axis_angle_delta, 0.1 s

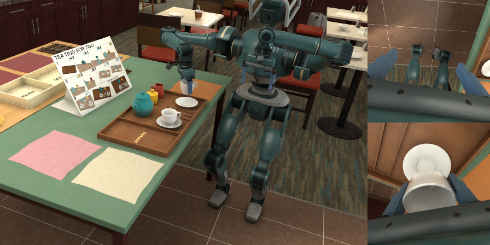R 326 -286 99, -12 8 -99, -61 -79 1, 73. L 408 84 259, 0 0 -100, 0 -100 0, 110. Base. Camera 1760 441 810, -78 -39 -49, -49 87 8

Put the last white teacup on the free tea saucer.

right position: -0.3 0.4 -1.8; gripper: 6.8
base: 0.0 0.0 0.0
